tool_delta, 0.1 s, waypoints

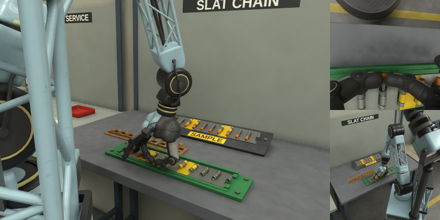R -27 372 721, -19 98 8, -82 -21 54, 2, tips 0 -15 157, 30 94 176, 0 10 160, -30 98 175. Camera 394, 1 26 96, 100 -2 0

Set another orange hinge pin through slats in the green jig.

R491500499500498499498t500513491i500500500m500478486r500500500
